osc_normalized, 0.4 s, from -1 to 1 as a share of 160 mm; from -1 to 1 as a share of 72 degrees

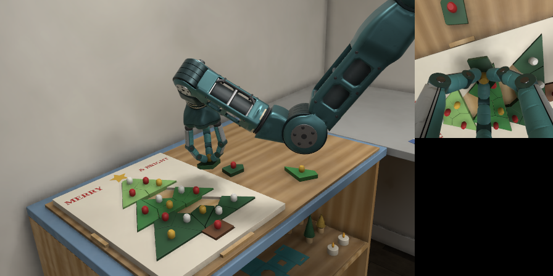R 475 178 113, -2 -11 -99, -75 66 -6, 10, tips 0 -13 152, 11 7 152, -12 7 151. Base. Camera -279 785 566, 72 -58 -39, -64 -76 -6

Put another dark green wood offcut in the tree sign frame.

[-0.217, 0.544, -0.116, -0.003, -0.001, -0.033, 1.00, 0.000, 0.000, 0.000, 0.000, 0.000, 0.000, 0.000, 0.000, 0.000, 0.000, 0.000, 0.000]
